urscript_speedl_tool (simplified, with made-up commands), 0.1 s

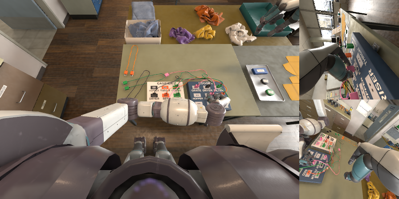R 538 313 463, 0 100 0, -97 0 26, 19, tips 21 31 153, 22 86 155, 9 55 93. L 425 623 275, -1 62 79, -100 5 -6, 7, tips 19 -40 152, 23 -79 155, 9 -55 79. Base. Head 0 69. Camera 697, 0 93 36, 100 0 0

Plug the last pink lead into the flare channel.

right: speedl(in_tool([0.000, 0.000, 0.000, 0.00, 0.00, 0.00]), a=5)
right: rq_move(213)
right: set_thumb([0.000, 0.000, 0.000])
right: set_index([0.000, 0.000, 0.000])
right: set_middle([0.000, 0.000, 0.000])
left: speedl(in_tool([-0.007, -0.010, -0.023, 0.00, 0.00, 0.00]), a=5)
left: rq_move(238)
left: set_thumb([0.009, 0.012, 0.001])
left: set_index([0.000, -0.023, 0.001])
left: set_middle([0.000, 0.000, 0.000])
set_base([0.000, 0.000, 0.00])
set_head([0.00, 0.00])
